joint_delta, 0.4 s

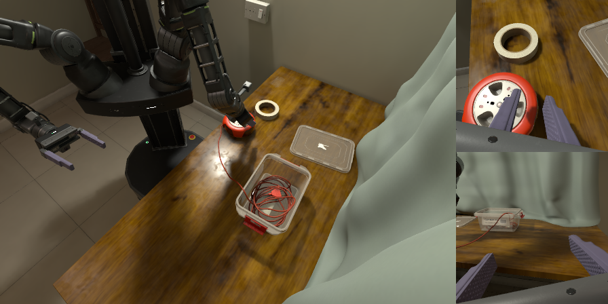R joints 28 33 -14 141 87 75 -19, 410 -127 158, 57 81 -12, 81 -54 23, 110. L joints -29 28 -56 130 -44 47 126, 280 445 102, -37 46 -81, 90 41 -18, 35. Torso joints 536. Camera 895 267 742, -59 9 -80, 15 99 0

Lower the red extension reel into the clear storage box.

R500500500500499501500500 L502501500503498496501500
